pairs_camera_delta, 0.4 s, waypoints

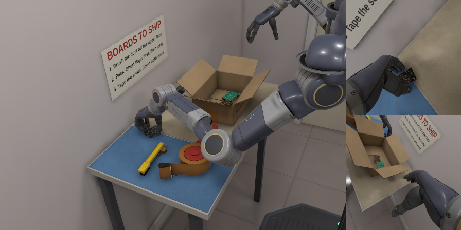R 401 -339 1439, 9 82 57, -99 12 -2, 96, tips 15 -12 123, 21 106 124, 4 106 125, -13 107 122, -28 104 102. L -80 54 1291, 8 82 57, 70 36 -61, 53, tips 15 -13 124, 21 -81 125, 4 -81 125, -12 -82 122, -27 -84 109. Base. Camera 788, -9 -82 -57

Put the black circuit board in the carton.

R: position x=+0 y=+0 z=+0 | L: position x=+0 y=+8 z=+6 grip=+1 thumb thumb_x=+0 thumb_y=+1 thumb_z=+0 index index_x=+0 index_y=+0 index_z=+1 middle middle_x=+0 middle_y=+0 middle_z=+0 ring ring_x=+0 ring_y=-1 ring_z=+0 | base forward=+0 left=+0 turn_left=+0.0
